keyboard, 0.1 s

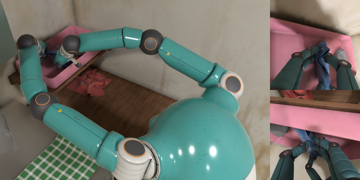R -330 751 989, -43 74 52, -48 30 -83, 1, tips 0 -20 145, 12 -1 145, -12 -2 145. L -415 749 1028, -8 73 68, 54 -55 64, 0, tips 0 20 145, 12 3 145, -12 3 145. Base. Camera 1848, 1 68 73, 100 -2 0

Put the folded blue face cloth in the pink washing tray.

R> a4 f4 s7 i2 x1 L> a5 f3 s6 k1 x1
